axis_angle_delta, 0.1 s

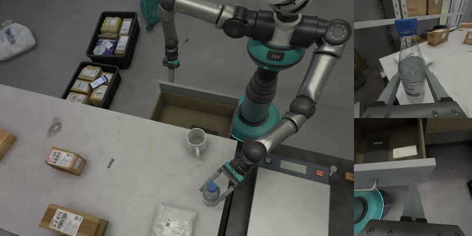R 109 -480 139, 51 6 -86, -12 -98 -13, 0. L 679 -130 329, 77 -53 -34, -57 -82 0, 57. Camera 862 -102 1274, -43 -22 -88, -30 95 -9

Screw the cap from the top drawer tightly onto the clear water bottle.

right position: 1.6 0.0 0.0; rotation: -0.53 -0.85 0.06 0.4
left position: -0.1 0.1 -0.2; gripper: 7.8
